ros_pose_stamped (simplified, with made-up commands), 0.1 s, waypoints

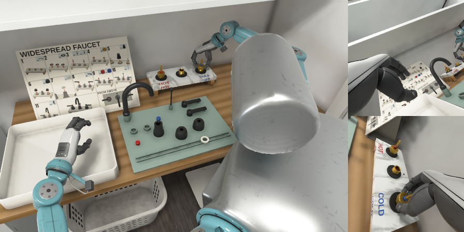R 539 -536 92, -1 0 -100, 97 23 -1, 27, tips 15 26 124, 22 68 125, 4 69 125. L 588 109 148, 35 -78 -51, -37 39 -84, 40, tips 15 -19 124, 21 -75 125, 4 -74 125. Base. Camera 81 375 709, 40 -60 -69, -82 -57 2
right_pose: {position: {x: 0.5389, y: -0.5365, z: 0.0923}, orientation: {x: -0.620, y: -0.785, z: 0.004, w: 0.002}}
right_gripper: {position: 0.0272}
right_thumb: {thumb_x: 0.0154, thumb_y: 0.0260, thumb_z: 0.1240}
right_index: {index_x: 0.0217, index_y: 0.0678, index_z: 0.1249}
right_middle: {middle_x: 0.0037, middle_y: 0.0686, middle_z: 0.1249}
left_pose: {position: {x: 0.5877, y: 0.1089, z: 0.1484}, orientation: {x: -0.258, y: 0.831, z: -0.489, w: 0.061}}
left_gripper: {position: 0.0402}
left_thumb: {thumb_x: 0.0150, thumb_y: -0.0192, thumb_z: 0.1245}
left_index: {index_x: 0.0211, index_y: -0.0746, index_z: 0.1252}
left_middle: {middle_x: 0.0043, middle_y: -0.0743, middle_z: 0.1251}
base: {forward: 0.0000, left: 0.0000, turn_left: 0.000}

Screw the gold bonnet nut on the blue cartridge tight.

right_pose: {position: {x: 0.5402, y: -0.5368, z: 0.0927}, orientation: {x: -0.710, y: -0.704, z: 0.002, w: 0.000}}
right_gripper: {position: 0.0135}
right_thumb: {thumb_x: 0.0167, thumb_y: 0.0465, thumb_z: 0.1182}
right_index: {index_x: 0.0207, index_y: 0.0564, index_z: 0.1220}
right_middle: {middle_x: 0.0041, middle_y: 0.0605, middle_z: 0.1223}
left_pose: {position: {x: 0.5879, y: 0.1087, z: 0.1478}, orientation: {x: -0.264, y: 0.832, z: -0.484, w: 0.062}}
left_gripper: {position: 0.0404}
left_thumb: {thumb_x: 0.0145, thumb_y: -0.0187, thumb_z: 0.1242}
left_index: {index_x: 0.0211, index_y: -0.0747, index_z: 0.1252}
left_middle: {middle_x: 0.0043, middle_y: -0.0747, middle_z: 0.1251}
base: {forward: -0.0001, left: 0.0000, turn_left: 0.000}
